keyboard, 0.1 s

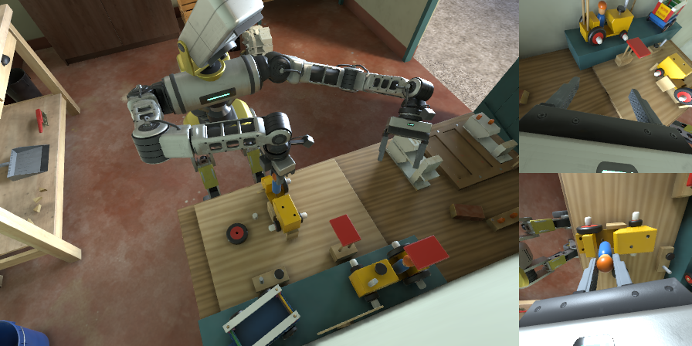R 19 703 434, 0 100 0, 48 0 -88, 27. L 381 700 476, -24 62 -75, -95 0 30, 90. Base. Camera 918, -4 84 54, 100 5 0

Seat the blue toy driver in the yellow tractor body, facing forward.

R> a1 f10 w3 q4 x10
